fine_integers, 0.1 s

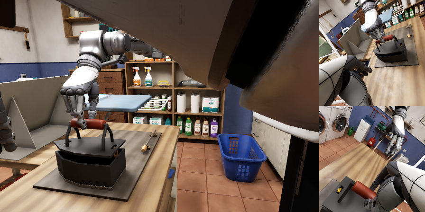R 681 -33 173, -1 2 -100, 38 92 1, 9, tips 16 33 134, 17 69 135, 7 49 68, -11 47 60. L 750 216 207, 0 0 -100, -26 97 0, 104, tips 9 10 133, 25 -112 135, 6 -113 135, -11 -113 131. Camera 576 453 327, -18 -95 -24, -98 19 -2
68075,-3344,17336,-6087,-30714,-249,934,1576,3334,13371,1669,6922,13519,689,4854,6771,-1068,4711,6022,74992,21596,20700,4109,-31140,19,10370,877,993,13308,2488,-11243,13485,649,-11260,13530,-1133,-11324,13129

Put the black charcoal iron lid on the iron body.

68003,-3332,17035,-6086,-30716,-247,0,1776,5935,12371,2094,4178,12436,683,4796,6800,-1067,4647,6032,74958,21624,20727,4110,-31143,18,10370,876,993,13308,2488,-11243,13485,650,-11260,13530,-1132,-11324,13129
